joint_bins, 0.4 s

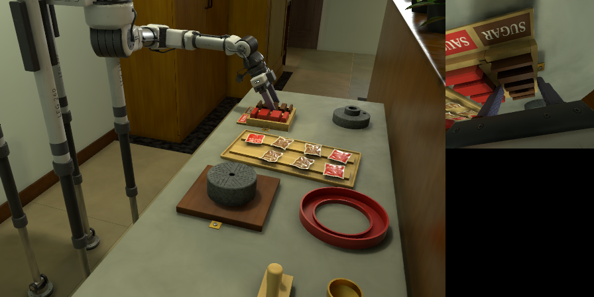R joints -104 80 93 114 -73 -62 166, 659 327 47, 50 1 -86, -3 100 0, 69. Torso joints 562. Base. Camera 908 -909 522, -30 83 -47, 94 34 2

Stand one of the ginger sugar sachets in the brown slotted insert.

137 136 120 136 145 106 62 137 128 128 128 128
